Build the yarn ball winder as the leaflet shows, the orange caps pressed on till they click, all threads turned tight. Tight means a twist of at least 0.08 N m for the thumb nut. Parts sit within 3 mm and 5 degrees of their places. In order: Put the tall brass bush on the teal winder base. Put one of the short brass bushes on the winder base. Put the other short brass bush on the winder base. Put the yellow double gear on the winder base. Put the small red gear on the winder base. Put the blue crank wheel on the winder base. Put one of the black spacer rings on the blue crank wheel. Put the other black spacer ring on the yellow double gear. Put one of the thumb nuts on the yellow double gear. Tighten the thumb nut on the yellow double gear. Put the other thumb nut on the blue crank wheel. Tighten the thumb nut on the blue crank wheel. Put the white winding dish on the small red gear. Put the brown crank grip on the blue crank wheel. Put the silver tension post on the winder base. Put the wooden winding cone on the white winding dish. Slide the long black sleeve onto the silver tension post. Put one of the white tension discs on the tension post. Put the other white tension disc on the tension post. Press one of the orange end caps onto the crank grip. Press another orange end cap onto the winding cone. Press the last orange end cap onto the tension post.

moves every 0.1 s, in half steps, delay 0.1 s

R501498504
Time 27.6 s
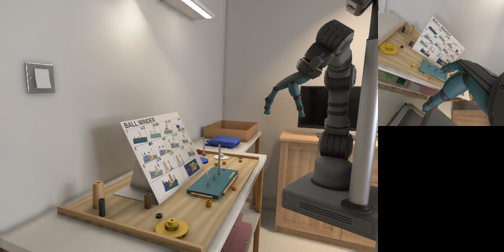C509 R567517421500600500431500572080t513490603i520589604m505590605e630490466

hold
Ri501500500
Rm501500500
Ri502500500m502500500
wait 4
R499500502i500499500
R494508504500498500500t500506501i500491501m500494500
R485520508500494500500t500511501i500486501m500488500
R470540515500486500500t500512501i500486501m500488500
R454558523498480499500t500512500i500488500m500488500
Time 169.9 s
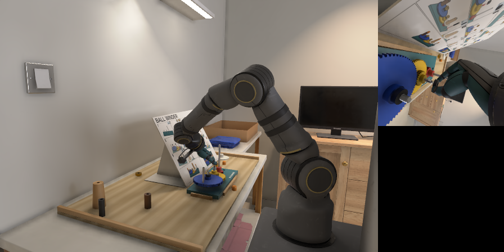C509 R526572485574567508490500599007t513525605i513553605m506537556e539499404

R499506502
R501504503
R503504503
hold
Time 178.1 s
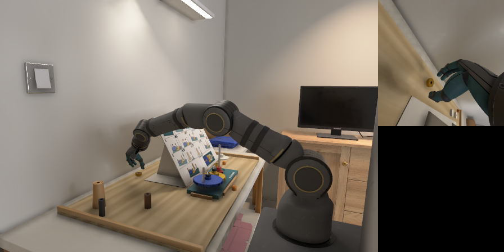C509 R447582500521591537419495559041t513512604i520566606m505566605e524521424

R486510523
hold
R501502504
hold
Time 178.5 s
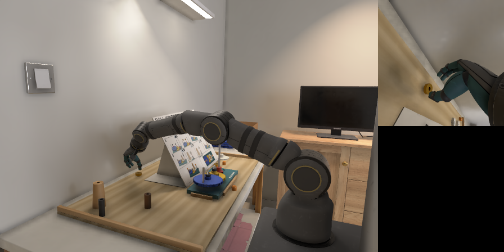C509 R444584504518591537417494556041t513512604i520566606m505566605e523529430

hold
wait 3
R505510504
R509522509
R512534515
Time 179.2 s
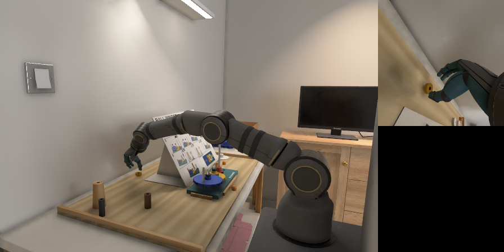C509 R445585504518591537417494556041t513512604i520566606m505566605e523529430

R509536516
R506532513
R506524508
R503514505
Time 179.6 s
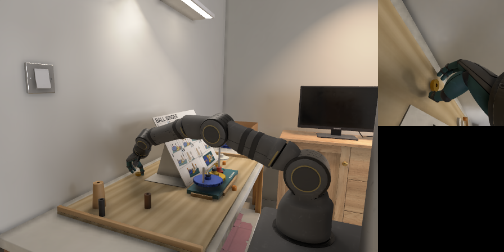C509 R446591507518591537418494556041t513512604i520566606m505566605e523531431

R501506503
hold
Rt500501500
hold
Rt500503500i500497500m500497500
Rt500505500i500494500m500495500
Rm501495500
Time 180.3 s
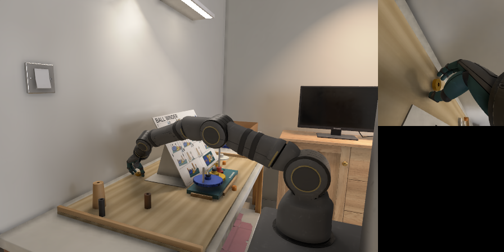C509 R446593507518591537418494556040t512513604i520565606m505565605e522532432

Rt500505500i500494500m501495500
Rt500504500i500494500m500495500
Rt500504500i500494500m500494500
Rt500504500i500493500m500494500
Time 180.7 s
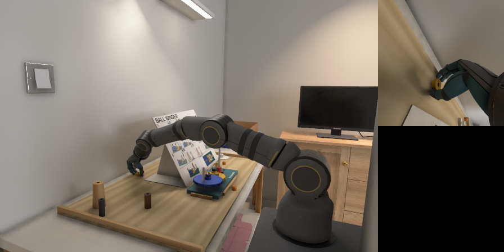C509 R446592507518591537417493556028t512518604i520559606m506559605e522532432

Rt500504500i500493500m500494500
Rt500499500i500493499m500500499
Ri500492499
Rt501508498i500496498m500495498
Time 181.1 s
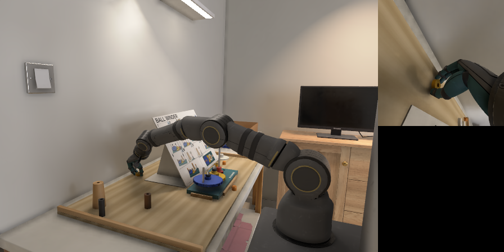C509 R446592507518591537417493556022t512519605i520554606m506555606e522532432

Rt502516496i499494498m499492498
Rt502521494i498493497m499491497
Rt502519495
Ri499492498m500491497
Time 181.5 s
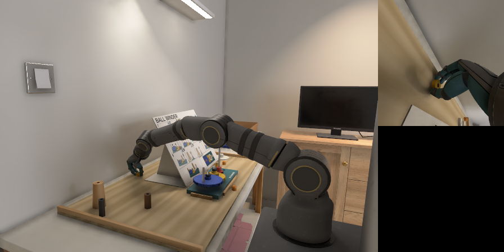C509 R446592507518591537418493556019t513521604i520552605m505554605e522532432

hold
Rt501517495
hold
hold
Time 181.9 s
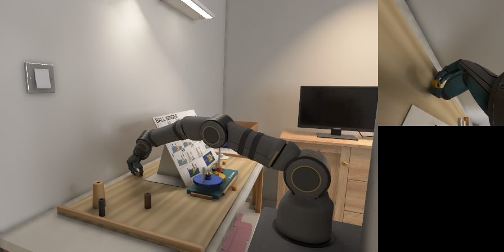C509 R446592507518591537418493556019t513521604i521552606m505554605e523532432

hold
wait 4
R500496500
R500490500
R500486500
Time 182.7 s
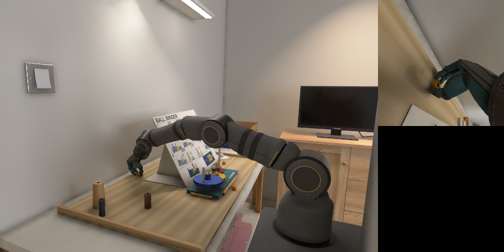C509 R446592507518591537418494556019t513521604i521552606m505554606e523532432

R500484500t501511497i498494497m500494497
R500488500m500494497
Rt502511498i498493498
R502496501
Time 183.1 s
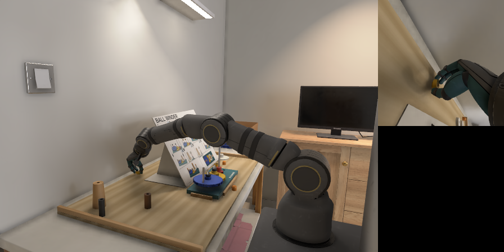C509 R446590507518591537417494556018t512522604i520552605m505553605e523531432

hold
hold
hold
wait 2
R497498489
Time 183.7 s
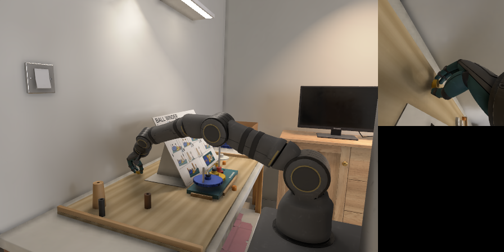C509 R447590507518591537417494556018t512521604i520552606m505553605e523531432

R494498475
R491498459t503512497
R488500447
R488498441
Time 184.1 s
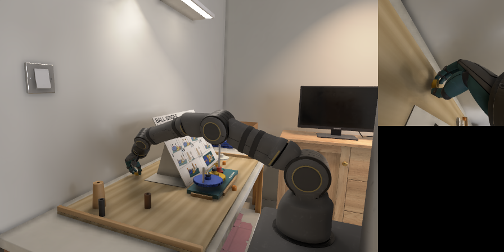C509 R445590502518591537417493556018t512521604i520552606m505553605e522529429

R487500439
R486498441
R487500443
R490506454
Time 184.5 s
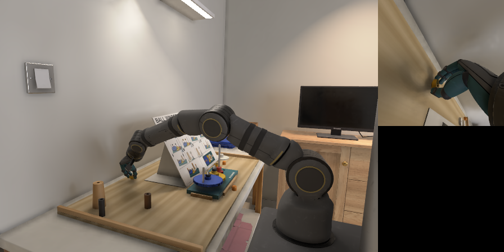C509 R443590491518591537417493556018t513521604i520552606m505553605e521524421

R495512471
R498514487
R499514496
hold
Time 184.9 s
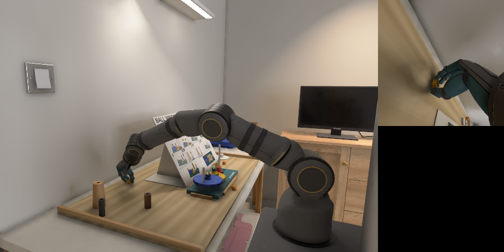C509 R442592485518591537417493556018t513521604i520552606m505552605e520523417

hold
Rt502510498i499494498m500495498
Rt501504499i500498499m500498499
Rt500499500i500501500m500501500
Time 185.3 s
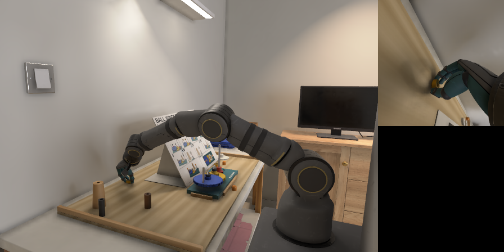C509 R441592485518591538417493556018t513521605i520552606m505552605e520524417

Rt500499500i500502500m500502500
Rt500498500i499502500m500503500
Rt500498500i500503500m500503501
Rt500495500i499507500m500507501
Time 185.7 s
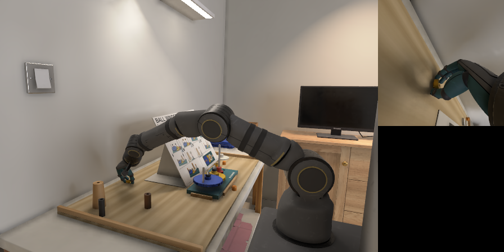C509 R441592485518591537417493556023t512519605i520555606m505555604e520524417

Rt500491500i500515499m500513500
Rt500494500i499515499m500511500
Rt500497500i500509499m500506500
Ri500501500m500501500
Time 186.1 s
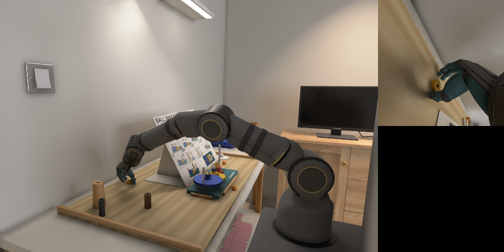C509 R442593485518591537417493556042t512512605i520569605m505566605e520524417

Ri500497500m500499500
Rt501501500
Ri500498500
hold
hold
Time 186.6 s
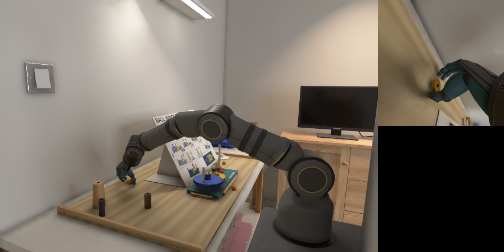C509 R442592485518591537417494556041t512513605i520566605m505566605e520524417

hold
R500488500
R502476501497500503500
R503466503484506511500
R504466506468514519500
R504472508456520525500
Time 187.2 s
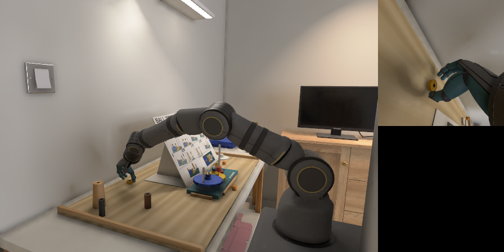C509 R442589485516593534418493557040t513513605i520566605m505566605e521522418

R506478508453520527500
R504486506461516523500
R503490503473512516500
R502494501486506510500
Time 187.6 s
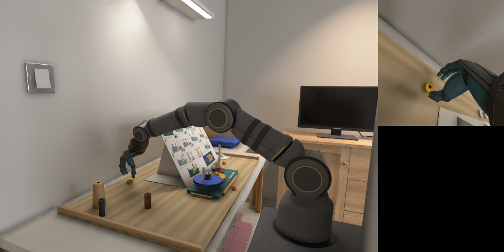C509 R442585485504600506426499568040t513513605i520566605m505566605e526520427

hold
hold
hold
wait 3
R502510501
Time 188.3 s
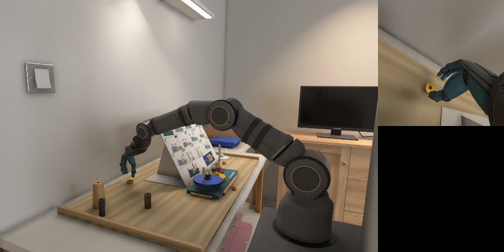C509 R442585485500600500428500570040t513513605i520566605m505566605e528519428

R503520499
R503530499
R503534499
R502530501
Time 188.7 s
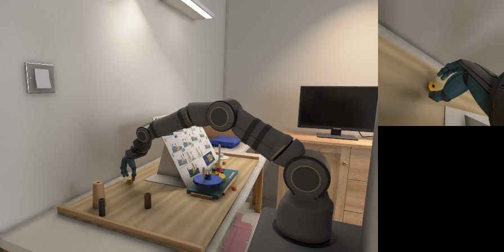C509 R443589485500600500428500570040t513513605i520566605m505566605e527520428

R500522500
R500512500
hold
hold
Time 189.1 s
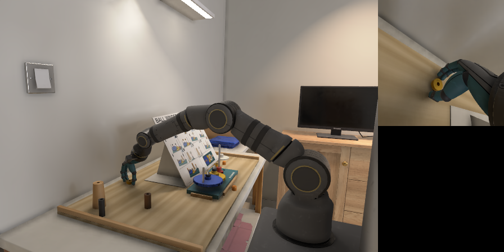C509 R443593485500600500428500570040t513513605i520566605m505566605e526521428

hold
Rt500505500i500495500m500495500
hold
Ri500495500m500495500
Rt500504500i500496500m500495500
Rt500504500i500496500m500495500
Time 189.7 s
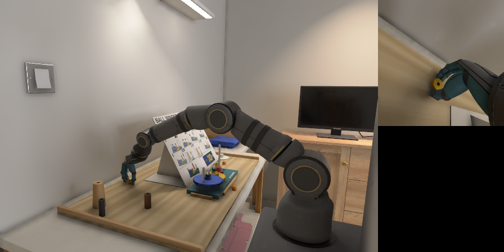C509 R443593485500600500428500570032t513517605i520562605m505561605e526521428

Rt500504500i500496500m500495500
Rt500504500i500496500m500495500
Rt500502500i500496500m501500500
Rt499500500i500496500m500501500
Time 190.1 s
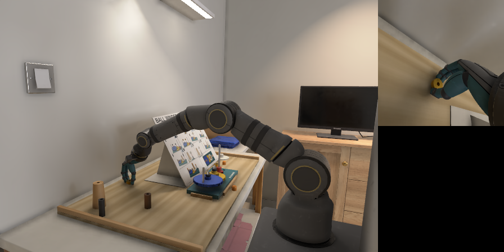C509 R443593485500600500428500570024t513520605i520557605m505556605e526521428

Rt500503499i500499500m500498499
Rt500510498i500498499m499494498
Rt501511497i499498499
Rt501509498m500496499
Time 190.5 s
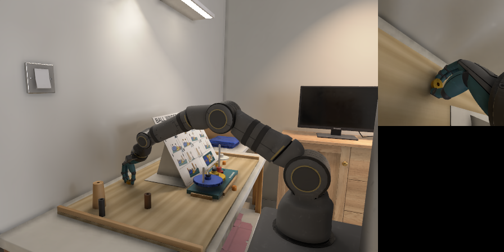C509 R443593485500600500428500570022t513521605i520556605m505556605e526521428

Rt501510498i499496499m500495499
Rt501511497i500494498m500494498
Ri500494499
Rt501512497m500493498
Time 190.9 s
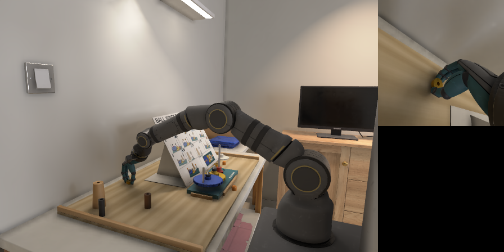C509 R443593485500600500428500570021t513522604i520556605m505556605e526521428

hold
R502494501
R502482501
R502468488498494499500
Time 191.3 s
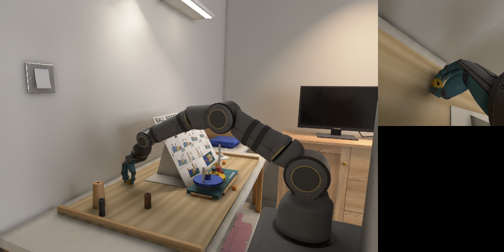C509 R443592485500600500428500570020t513522604i520556605m505555606e526521428

R504456463500484500500
R508452431500472500500
R510454400500462500500
R512458384498454499500t501514496i498493498m500493497
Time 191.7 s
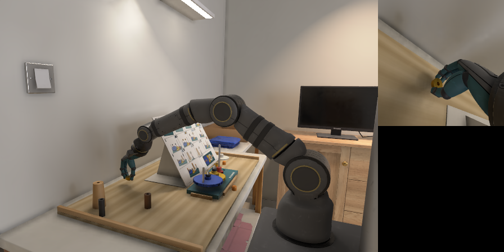C509 R443586479500600500422500563020t513522604i520556605m505555606e530515427

R514460376498450499500t501515496m500492497
R515460374501448498500t501516496i498492498
R513460374501448498500
R511462373498446499500
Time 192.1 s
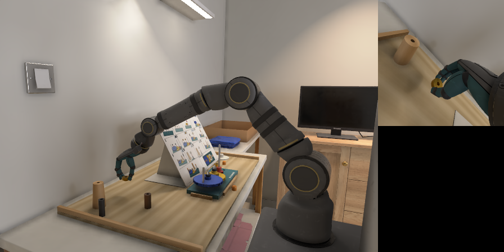C509 R446578457500600500407500537020t513522604i519556605m505555605e539503422

R509466372498446499500
R507470372498448499500
R503472370498450499500
R501478378498454499500
